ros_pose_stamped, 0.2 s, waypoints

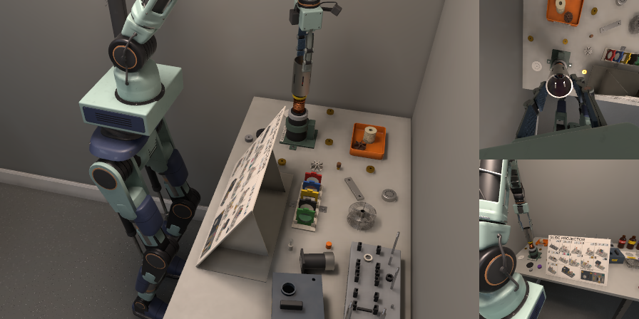R 478 239 307, 0 1 -100, 47 -88 -1, 57. Base. Camera 697 -1123 1109, -22 71 -66, 95 30 0
pose: {position: {x: 0.4779, y: 0.2389, z: 0.3073}, orientation: {x: -0.971, y: -0.241, z: -0.001, w: 0.003}}
gripper: {position: 0.0565}
base: {forward: 0.0000, left: 0.0000, turn_left: 0.000}

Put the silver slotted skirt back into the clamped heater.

pose: {position: {x: 0.4779, y: 0.2389, z: 0.2973}, orientation: {x: -0.971, y: -0.241, z: -0.002, w: 0.003}}
gripper: {position: 0.0472}
base: {forward: 0.0001, left: 0.0002, turn_left: 0.000}
